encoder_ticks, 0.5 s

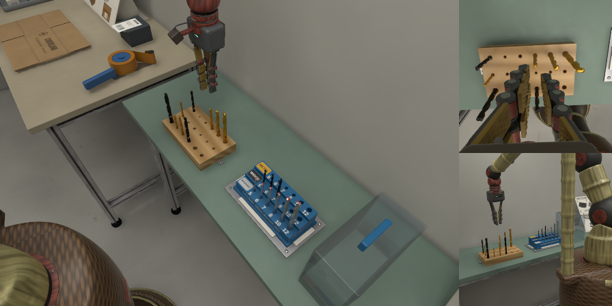R joints -34 23 19 79 0 59 20, 572 358 1072, 0 -1 -100, 23 -97 1, 14. Torso joints 261. Camera 360 -275 1576, 25 59 -77, 92 -40 -1
1666,2312,2266,2948,2044,2714,2280,14,261

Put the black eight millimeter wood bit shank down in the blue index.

1579,2407,2262,2869,2050,2699,2364,14,261
